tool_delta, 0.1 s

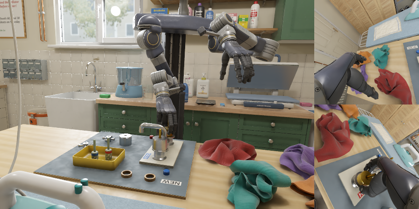R 56 268 874, -1 100 0, 26 1 -97, 46, tips 14 17 124, 24 77 125, 6 77 125, -10 42 56, -22 42 51. L 269 42 784, 0 100 0, -28 0 96, 96, tips 15 12 123, 21 -106 124, 4 -106 125, -13 -107 122, -28 -104 102. Base. Camera 352, 0 18 98, 100 -3 0

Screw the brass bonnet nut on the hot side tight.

R500501499499501447503t500498500i500501500m500501500r500498503l500500503 L501500500500500500500 B500500500
